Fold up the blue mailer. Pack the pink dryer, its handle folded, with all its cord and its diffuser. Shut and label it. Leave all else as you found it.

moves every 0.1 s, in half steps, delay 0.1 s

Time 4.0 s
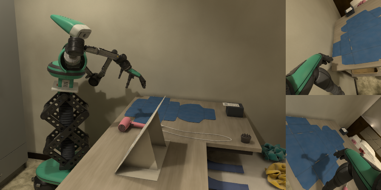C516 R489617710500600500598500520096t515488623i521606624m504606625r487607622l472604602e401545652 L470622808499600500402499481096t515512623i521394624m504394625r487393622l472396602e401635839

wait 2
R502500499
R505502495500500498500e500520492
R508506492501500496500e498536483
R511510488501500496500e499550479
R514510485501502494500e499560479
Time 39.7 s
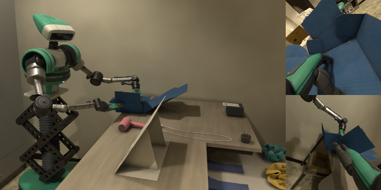C516 R447667694524590536549457576031t556604574i526644596m504656599r482644597l460623585e357625614 L489667750503600498490503599096t515513622i521394624m504394625r487393622l472396602e411624799

R414486507500504502500m500498501
R421464517497502505500m500497503
R450442533495498505500m500499501
R483428541495496505500m500499503
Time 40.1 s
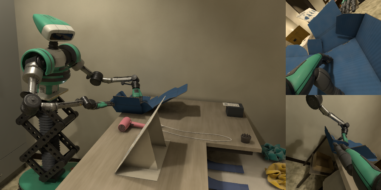C516 R431661697523591534551459576030t556604574i526644596m504654600r482644597l460623585e347620607 L489667750503600498490503599096t515513622i521394624m504394625r487393622l472396602e411624799

R512414551495494505500m500499502
R526412552495494505500
R521438538
Lm503508503
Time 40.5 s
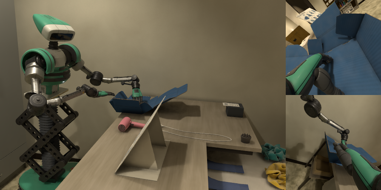C516 R434645707520593531549463579029t556604574i526644596m504653602r482644597l460623585e357622611 L489667750502600498490503599096t515513622i521394624m504394625r487393622l472396602e411624799

hold
R504502499
hold
hold
hold
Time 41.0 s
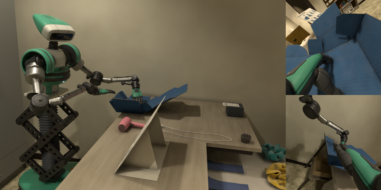C516 R434644707520593532549463579029t556604574i526644596m504653602r482644597l460623585e358622612 L489667750503600497490503599096t515513622i521394624m504393626r487393622l472396602e411624799

R508502502
R510504502 Lm503509502
R510504502
hold
hold
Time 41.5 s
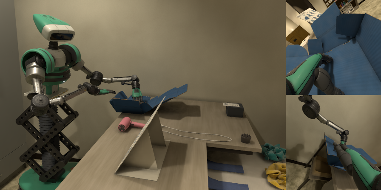C516 R435645707520593532549463579029t556604574i526644596m504653602r482644597l460623585e358622612 L489667750503600498490503599096t515513622i521394624m504394625r487393622l472396602e411624799

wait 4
Lm503509502
Rt508494503i500496505m500498501
Rt522470519i498488513m500490510r501496505l501499501
Rt516440537i496474522m500474518r503484515l504495506
Rt485415546i496472520m500460520r504477518l508489512 Lm503509502
Rt446412534i497474516m500464514r504471518l509487513
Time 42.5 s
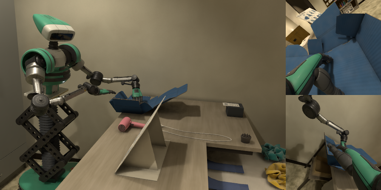C516 R435645707520593532549463579050t577566599i523626613m504636616r484635607l462620588e358622612 L489667750503600498490503599096t515513622i521394624m504393625r487393622l472396602e411624799

Rt444439515r503483509l508486512
Rt465468501r502485506l505492506
Rt489486497l502495503
Rt493494498
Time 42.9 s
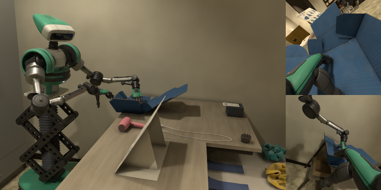C516 R435645707520593532549463579096t521492624i522606624m505607626r487610620l471605602e358622612 L489667750503600498490502599096t515513622i521394624m504393625r487393622l472396602e411624799

Rl501500500
R511494507498502501500t495507501i499492502m499496500r500496500l500498501 L493528502t499487504i500507501m502508501r500503500l500502501
R534472527490506508500t498509501i499490501m499490499r500491500l500495503 L495504505t500482503i500513501m501510500r500509500l500506503
R559450550480510515500m500488500r500488500 L497478514505500505500t500480503i500515501m500513501r500512500l500508504
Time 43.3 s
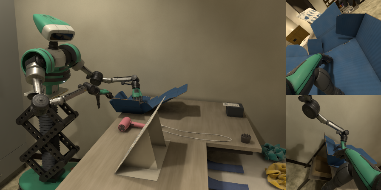C516 R437643709518594529551466579092t515494624i521599626m504603626r488603621l472599605e362623614 L489667750502600499490501600095t514509624i521401625m504395625r488397622l472398604e411624800

R574436564474514520500t500506500i500496500m500489500r500495500l500495502 L505452538503488503500t501485501i500512500m500513500r500512500
R574436564472514520500t500505500i500496500m500495500r500495500 L511432563502474500500t501492499i500512500m499512500r500512500l500505502
R573444560475516518500t500505501m500499500r500497500 L513428580500466500500t500492499i500512500m500512500r500512500l500507503
R575458554478520515500t500513501i500491501m500498500 L514430582500464502500t500489500i500512500m500512500r500512500l500511503
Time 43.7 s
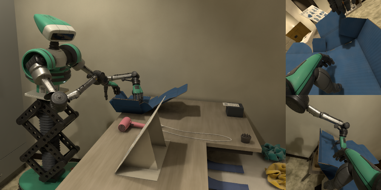C516 R450633719508599512560486579078t515500624i521594625m504593625r488596621l472594607e389617633 L491658759501600500479500598064t515492625i521415625m504411625r488410622l472405607e409621807

R585482547485530511500t500503500i500499500m500499500 L520434584500464502500t500490500i500505500m500512500r500512500l500515502
R593504538492538506500t500498499 L525440581500462500500t500497500i500504500m500505500r500505500l501514501
R599522534497544503500t500494499 L530452570499458498500t500498500i500502500m500505500r500505500l500504500
R594534528497542503500 L531464555497454497500t500502500i500501500m500501500r500503500l500503500
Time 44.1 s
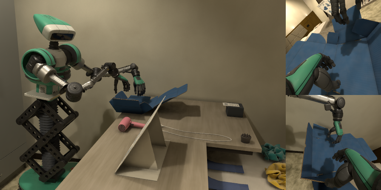C516 R470630728500600502579499561074t515503624i521592625m504592625r488593621l472594607e401610650 L496644777501600500451501587044t515483624i521425625m504423625r488422622l473422610e407617814

R575554523498534501500 L536476544495452497500t501487498i500507499m500504499
R554574516498526500500e509492537 L540482539495450495500t500498500i500501500m500502500l500501500
R532596510499518498500e502500515 L542488538495448495500t500493499i500504499m500503499l500501500
R522604504501512496500e499504504 L543490534497448495500t499504501i500497501m500500501
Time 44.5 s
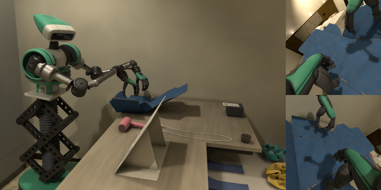C516 R482641732499600500589501545075t515502624i521592625m504592625r488593621l472594607e404607659 L503640785504600497427505568035t515477624i521428625m504426625r488425622l472422610e406616815

R511608505501508496500e497506503 L547492533497450495500i500498500
R507598504500508498500e500498506 L555496535496452493500
R504574501e503494505 L571510539496460493500i500499500
R502550499502502499500e504492499 L584518542498466493500t500501500
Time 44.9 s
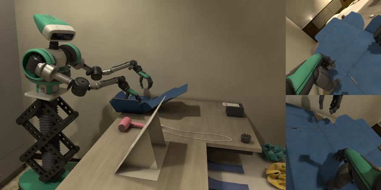C516 R484662733500600499592501540075t515502624i521592625m504592625r488593621l472594607e405607661 L516639793509599496407510536039t515480625i521426625m504426626r488425622l472423610e410616812

R500536498e502492499 L591524538500472494500
R500530498e500498502 L582524533500476494500
R499520498 L549516519501486494500
Rm500502501
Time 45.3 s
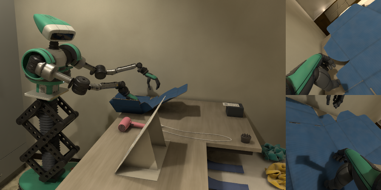C516 R485666733501600501592499540075t515501624i521592625m504591625r488593621l472594607e405605661 L530643799512599496403513521040t515481625i521426625m504426626r488425622l472423610e419610804

L504504499
hold
Rm500502501 L504502499500500500500
hold
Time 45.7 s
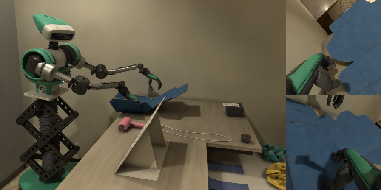C516 R485666733501600501592499539075t515501624i521592625m504591625r488593621l472594607e405605661 L531644799514599497403514520040t515481625i521426625m504426626r488425622l472423610e419610804

Rt501500501 L504508499
R499524498m501503502 L515532498
R499528498 L524560496500498500500
R497532497 L526574494
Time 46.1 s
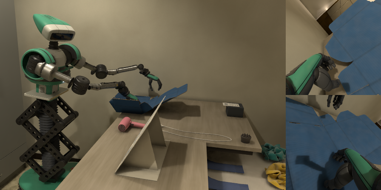C516 R485666733501600501592499539075t515501625i521592625m504591625r488593621l472594607e405605662 L533647799514599497403514520040t515481625i521426625m504426626r488425622l472423610e421609801

R497534497t501500500m501505501 L517576496
L496568501500500500500
L474552506500498500500
Rm501506502 L455518507500488500500
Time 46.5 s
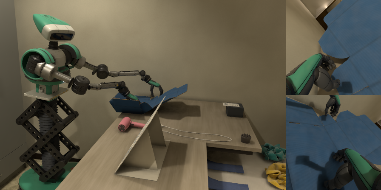C516 R485666733501600501592499539075t515501625i521592625m504590625r488593621l472594607e405605662 L533661799514599497403514520040t515481625i521426625m504426626r488425622l472423610e420612799

R495534497t501501500m501507502 L448484503500476502500
L448468493500464502500
Rm500508502 L455468482500456502500i500505500
L462472472500450502500
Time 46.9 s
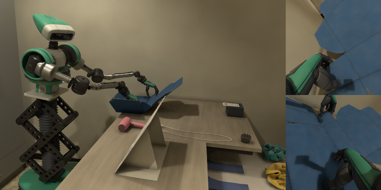C516 R485666733501600501592499539076t514500624i521592625m504591625r488593621l472594607e405605662 L523657798515599500401515501041t515481625i521423626m504426626r488425622l472423610e408622807

Rm500508502 L469474467499448504500i500504500
Rt502502501 L476480457499446504500
Rm500509502 L483482446500446502500
L490488435500448502500
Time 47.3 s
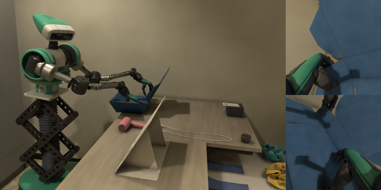C516 R485666733501600501592498540076t514501624i521592625m504590625r488593621l472594607e405605661 L516651792513599504407514466040t515481625i521426626m504426626r488425622l471422609e407626801

Rt503502500m500510501 L498494434500452502500i500502499
L508504428500460502500
Rm500510501 L516516422500470502500i501504499
Rm500511501 L524530424499482504500
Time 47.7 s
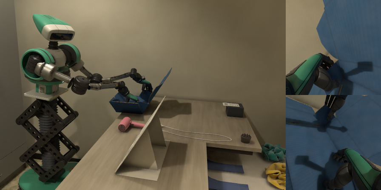C516 R485666733501600501592498540075t514501624i521592625m504591625r488593621l472594607e405605661 L515650779512599508422514439041t515481625i520423625m504426626r488425622l472423610e413626787

Rt503502501 L526544430496496507500
L526560440490512514500i502512499
Rt504502501 L524564456487522517500i501510499
L517550475488520515500i501508499
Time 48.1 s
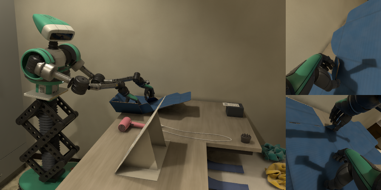C516 R485666733501600501592499539075t515502624i521592625m504592625r488593621l472594607e405605661 L518659767506600505423508437040t516481625i521426625m504426626r488425622l472423610e418624778

L509530488
L507510498497502503500i500502499
Rm500510501 L509494506500492500500
Rt503501500 L512470518505476495500i500498501
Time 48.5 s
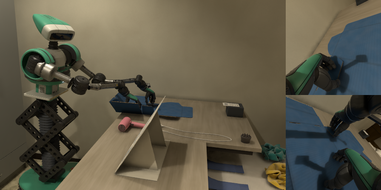C516 R485666733501600501592499540075t515502625i521592625m504592625r488593621l472594607e405605661 L519663764501600500419501442037t515481625i522432624m504426626r488425622l472423610e419623777

L517454529508460492500i500496501
L523454539505452495500i500495501
L526468542502452499500t500497499
L522486528501470502500t500498500
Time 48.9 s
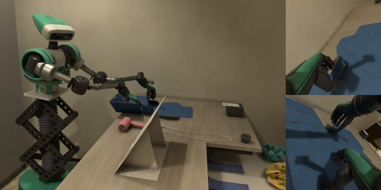C516 R484666733501600501592499540075t515502624i521592625m504593625r488593621l472594607e405605661 L522654771505600505438507422040t515482625i522427625m504426626r488425622l472423610e424615773

hold
Rt504501501 L506504501500498500500
Rm501511501 L504504501
L503504503500500500500
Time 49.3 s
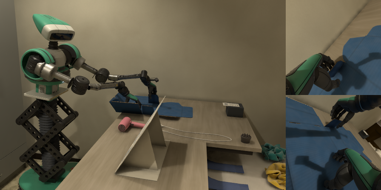C516 R485666733501600501592499540075t515502624i521592625m504592625r488593621l472594607e405605661 L524652773504600505445507416039t515481625i522426625m504426626r488425622l472423610e426612772

hold
Rt503500500
Rm500511501 L506506501t500497500i499501501m500503500r500503500l500501500
L513508507498496500500t500494500i499504501m500506500r500505500l500504500
